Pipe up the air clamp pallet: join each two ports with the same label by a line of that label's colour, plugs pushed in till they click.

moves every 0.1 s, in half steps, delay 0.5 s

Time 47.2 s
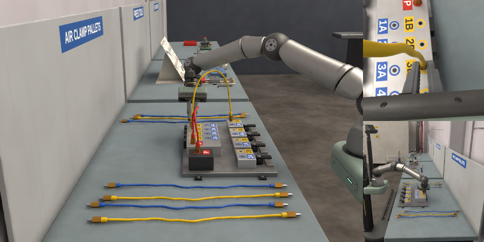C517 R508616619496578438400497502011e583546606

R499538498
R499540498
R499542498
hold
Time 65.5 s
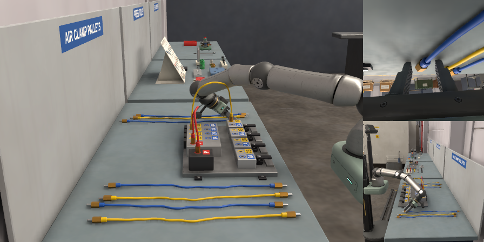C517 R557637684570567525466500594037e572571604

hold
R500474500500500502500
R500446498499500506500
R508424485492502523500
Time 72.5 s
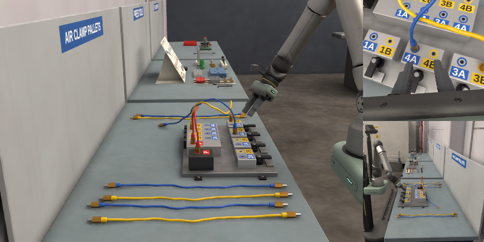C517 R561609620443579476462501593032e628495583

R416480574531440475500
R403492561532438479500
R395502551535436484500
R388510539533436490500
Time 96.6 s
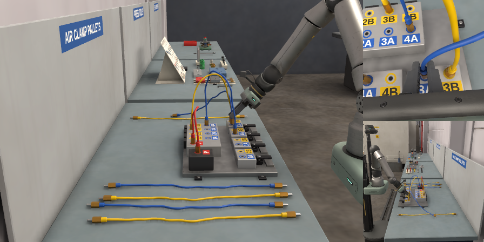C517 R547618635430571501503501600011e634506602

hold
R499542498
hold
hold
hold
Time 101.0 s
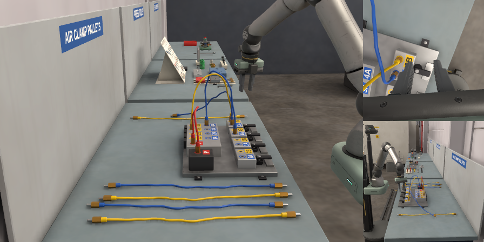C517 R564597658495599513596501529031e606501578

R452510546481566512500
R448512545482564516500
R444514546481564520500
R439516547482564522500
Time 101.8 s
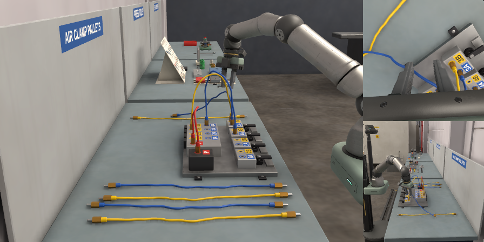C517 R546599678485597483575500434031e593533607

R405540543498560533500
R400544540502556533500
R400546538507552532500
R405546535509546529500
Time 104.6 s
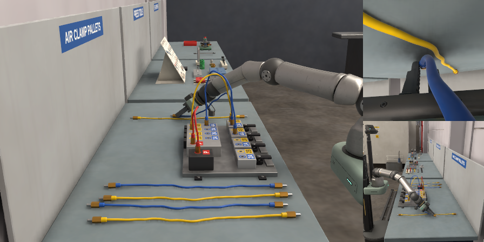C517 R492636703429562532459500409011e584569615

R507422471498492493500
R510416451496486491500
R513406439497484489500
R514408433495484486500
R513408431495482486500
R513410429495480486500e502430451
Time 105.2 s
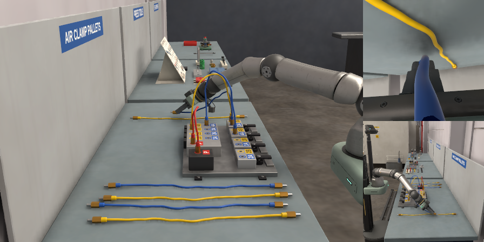C517 R493630703429562532459500409011e584564614

R513412427496478485500
R512416423496474483500
R513420419498472483500
R512424416498468481500
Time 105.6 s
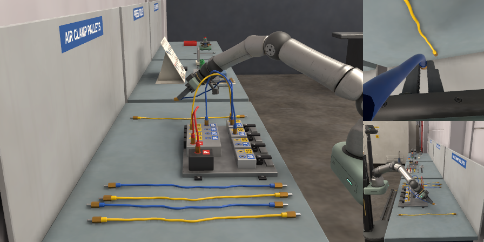C517 R495610690431569522470501405011e585543606

R511428412499462479500
R511434410501460478500
R513442402504454476500
R512452398506448475500
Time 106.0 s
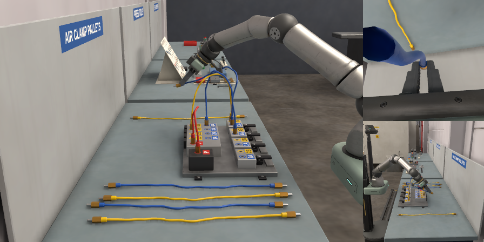C517 R498590674436577509486500401011e586528596

R512466398509442471500
R512478398513440470500
R511492402517440473500
R514506409519438474500
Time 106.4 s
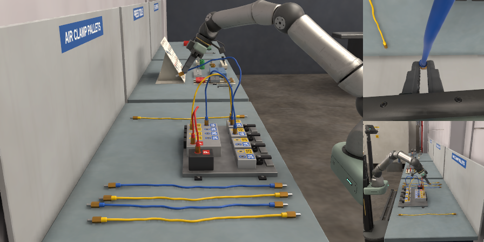C517 R501574655448585494513501401011e588520588

R515524419523438475500
R515536430528440478500
R519550439533444481500
R524564450537446482500
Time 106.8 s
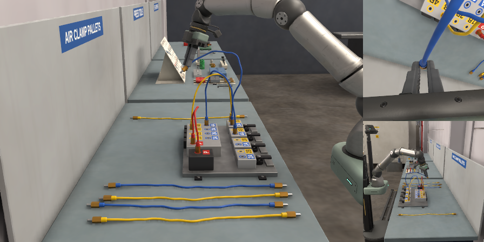C517 R504566633472594483553501415011e586516580

R530580470541450485500
R535590490546456488500
R540594512547466493500
R541594528545478494500
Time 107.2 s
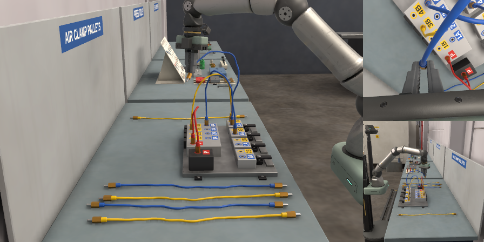C517 R507571614496600494586500449011e584512567

R534586537538488497500
R526576535529494499500
R516562528520498501500
R504546517512500501500
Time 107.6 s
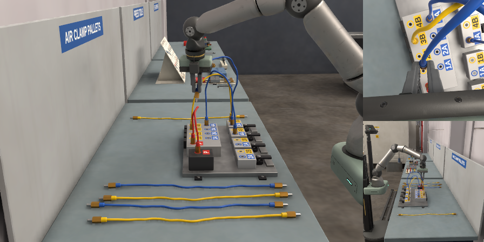C517 R514588608504597525599500485011e588506551

R500524508506500499500
hold
hold
hold
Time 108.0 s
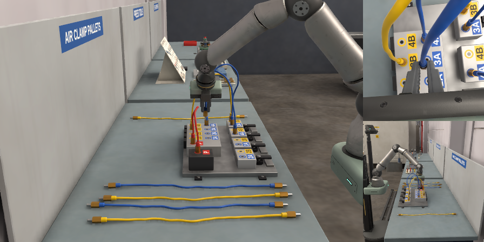C517 R521607614502585552600499498011e584508541

R502506500
R504512499
R502516499
R500514500
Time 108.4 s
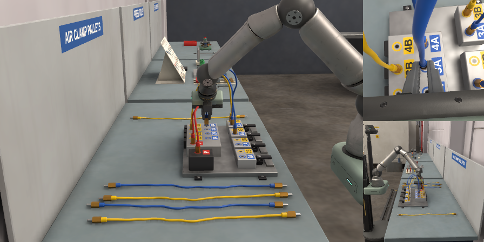C517 R522613617502582557600499498011e580512539

R500514500
R500514500
R500518500
R500520500
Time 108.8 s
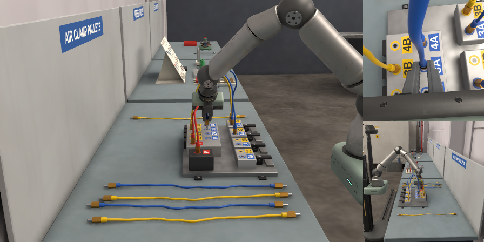C517 R523615617502582557600499498011e579513539

R500520502
R500524502
R499528504
R501532504
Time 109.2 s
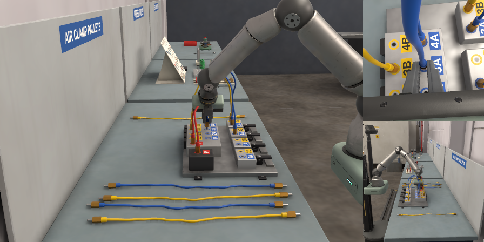C517 R522617617502582558600500498011e578514538

R501536504
R501536504
hold
hold
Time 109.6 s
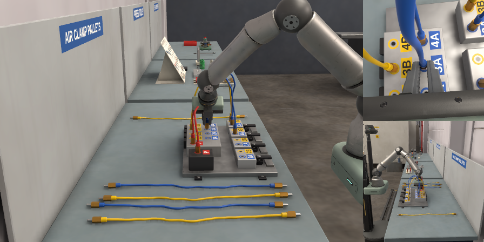C517 R522618617502581558600500498011e577515538

R501524504
R501514502
R501504502
R502496500
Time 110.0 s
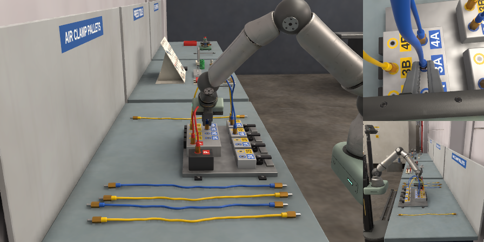C517 R522619617501581559600500498011e576516537

R502494500
hold
hold
R500500500500500500500
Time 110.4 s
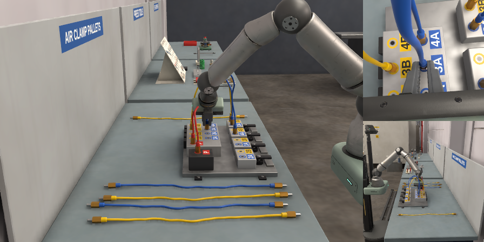C517 R522619617501581558600500498011e576516537

hold
hold
hold
R500500500500500500521
hold
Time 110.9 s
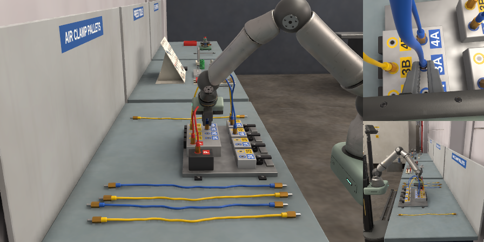C517 R522619617501582557600500498011e577515539

hold
hold
R499492494
R500470475
R504452458500498500500
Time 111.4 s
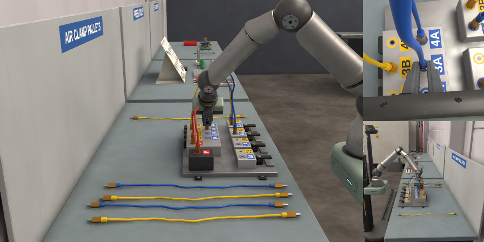C517 R522619617501582557600500498026e577515539

R517448446496490499503
R537452439488478499507
R565456433478462497500
R586462441471450493509
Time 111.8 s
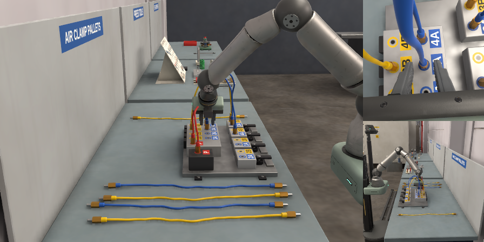C517 R522618616501582557600500498032e578515538

R596470459465444490500
R596476484464442485500
R591482514467444482500
R585490539468448478500
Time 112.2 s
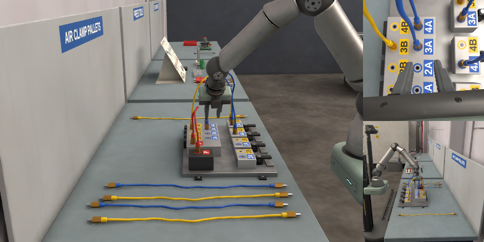C517 R528607603495586551599500511032e590504535

R579498564471452475500
R572506585474454473500
R563512597476456474500
R555516606480458473500
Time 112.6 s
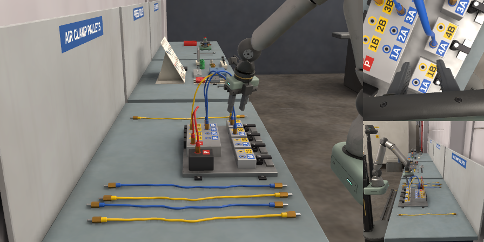C517 R549600596487596524586499551041e619490547

R548518610484462473500
R541520613488466472500
R532522613490468473500
R528524616492466473500
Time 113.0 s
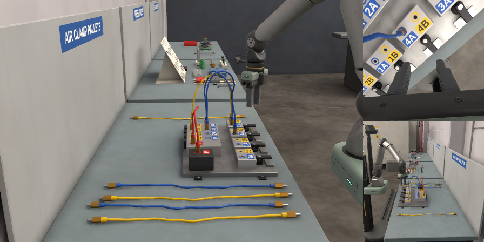C517 R566600612501600500561499579041e620490556

R523526617494466472500
R515528617496466472500
R507530617498466473500
R501530617501464471500
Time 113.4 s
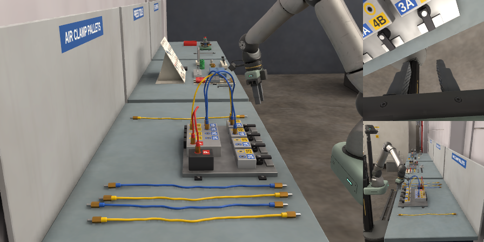C517 R576604636523597491537500593041e606499573

R490532617504460468500
R479534614504454466500
R463536600508450467500
R451532583512448468500
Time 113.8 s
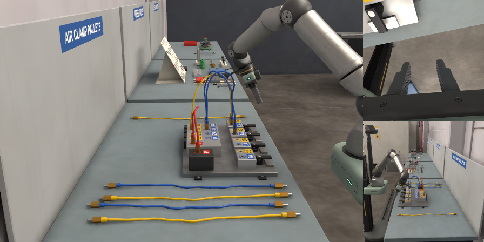C517 R581610662544590495512500599041e594516591

R449524560513454472500
R458518539511464482500
R475508519508480492500
hold
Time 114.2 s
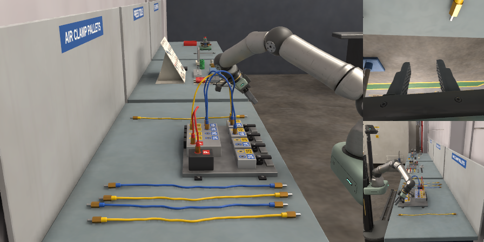C517 R578617687564576512480501598041e585541605

hold
R498500500
R498504500
R498522500
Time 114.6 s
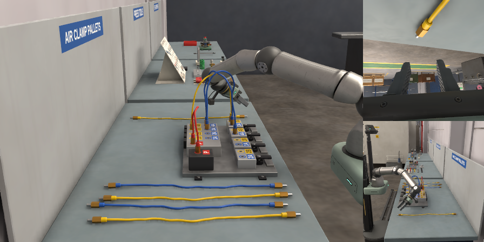C517 R569622699569562537452500588041e578558606

R496542501498498500500
R496548501
R498546500
R500540500
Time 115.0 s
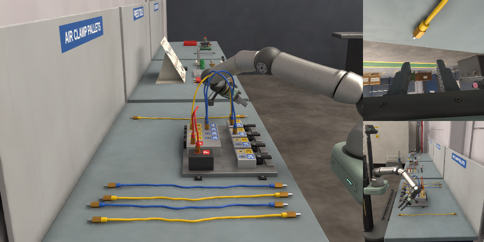C517 R569622699568562539451499587041e577558605

R500532502
R500518502
hold
hold
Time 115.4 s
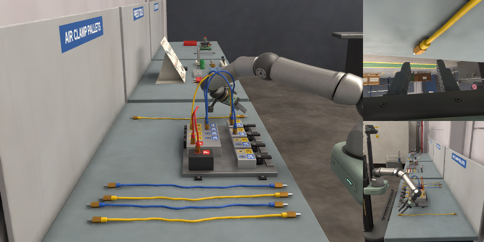C517 R568631699568562539450500587041e576563606

R500498500500500500460
hold
hold
hold
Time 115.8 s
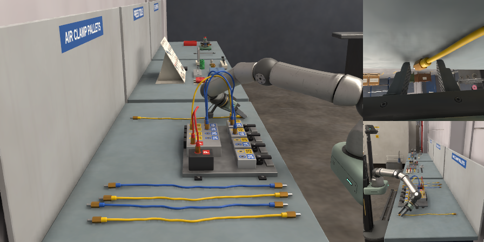C517 R568637699568562539450500587041e576568607

hold
hold
R500474498500500502500
R499448494497502505500
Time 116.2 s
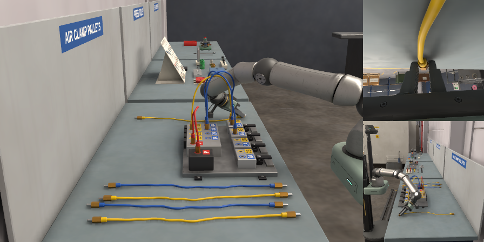C517 R568637699568562539450500587015e576568607

R498426473489504520500
R498422450478508538500
R498426423474510549500
R500444407473512553500
R501456395472512555500
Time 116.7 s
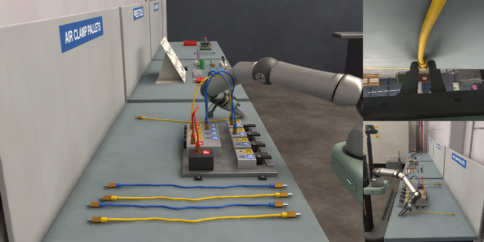C517 R568635699568562539450500587015e576566607

R502462391474510556500
R500470389477510554500e589398454
R499478387477510554500e587414453
R495484386477510552500e590428458
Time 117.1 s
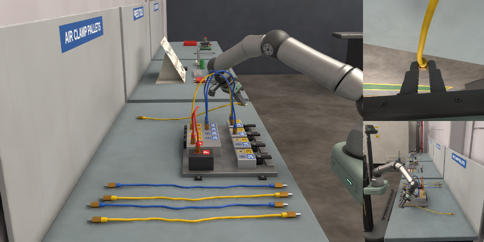C517 R568619689551582526455500589015e584539602

R492488387479510553500e587440461
R486494388481508553500
R480498388482506551500
R463506397482504547500
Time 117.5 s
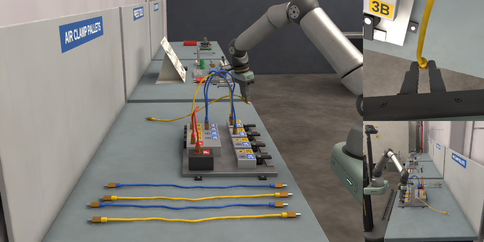C517 R568610665515599507462499593015e603512593

R446514409485500544500
R437528437488498534500
R439540465492496523500
R457544483494496515500
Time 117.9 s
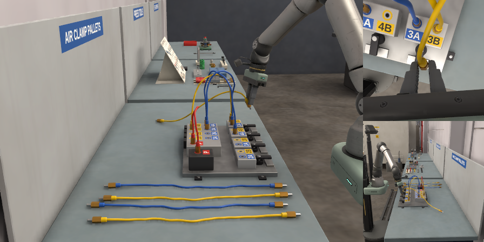C517 R566607640475596493469499595015e621498583

R477538492498498510500
R492524498499500506500
hold
hold
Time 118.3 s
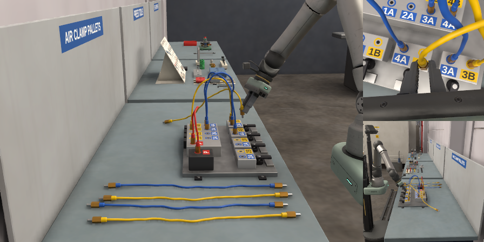C517 R555610621446583483470500595015e628496584

hold
hold
R499504504498500500500e496498516
R499508504494500501500
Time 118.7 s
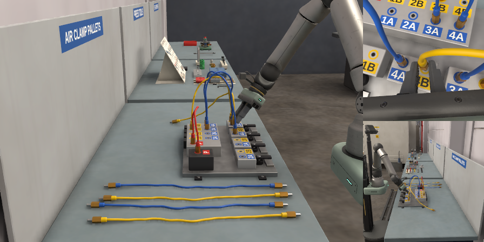C517 R549618618440578480468500595015e627502593

R501512504
R502514500
R500514500
R500516500
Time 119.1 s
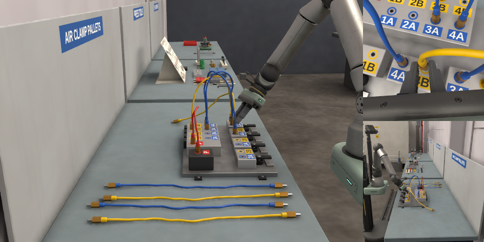C517 R549618618440577480468500595015e627502593

R500516500
R500520500
R498522500
R498524500
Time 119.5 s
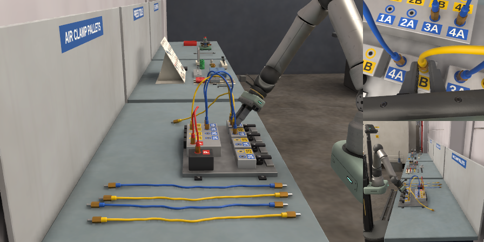C517 R549621619440577478468503595015e626503597

R498528500
R500530500
R500524500
R500524500
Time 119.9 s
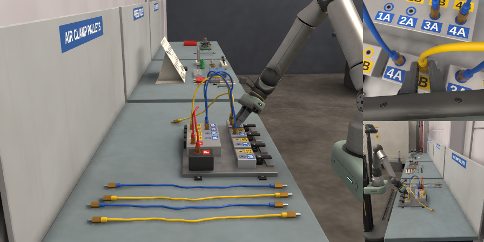C517 R549622619439576477468503595015e626505599

hold
hold
hold
R500512500
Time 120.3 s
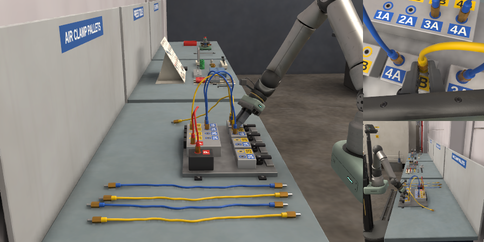C517 R549624619438575477468503595013e626506601

R500504500501500494510
R500502500
R500500500
hold
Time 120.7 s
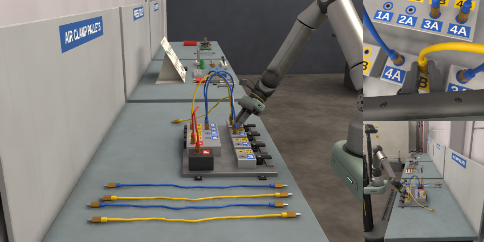C517 R549624619438575477468503595013e627506601

R500496500
R496482499
R495468497
R491472496
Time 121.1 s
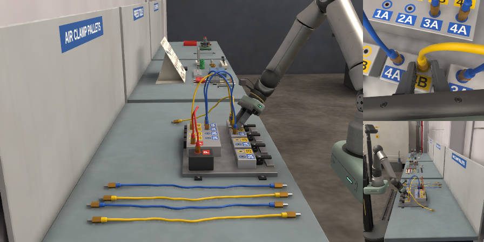C517 R549624619439576477468503595023e626506600

R488484497
R490494500
R496498499
hold
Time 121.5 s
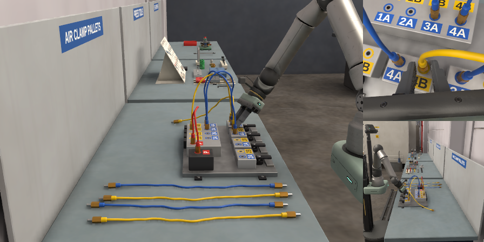C517 R548621619440577477468503595023e626504599

R500500500500500500477
hold
hold
hold
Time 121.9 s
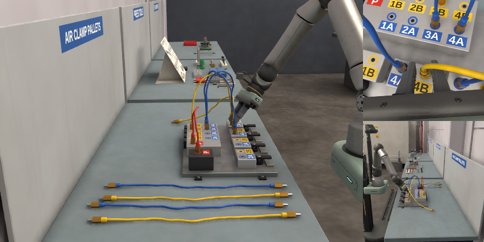C517 R546618618440577477468503595023e625502595

R500502500
R500506500
R500514500
R500520500
R498526500
R498532500
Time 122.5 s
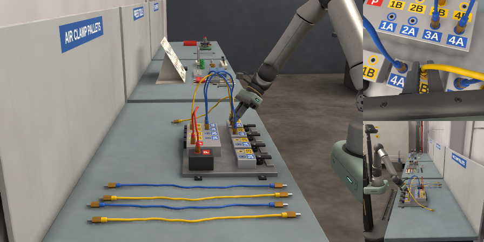C517 R546618618440577477468503595011e625502595

R499536498
hold
R498530500
R498528500
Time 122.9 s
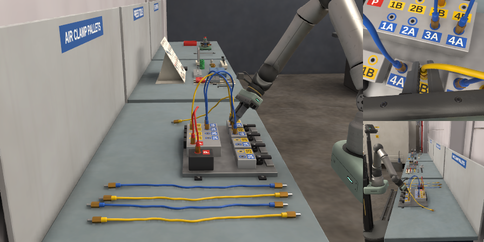C517 R546618618439576477468502595011e625502596

hold
hold
R498520500
R498512500
R498504500
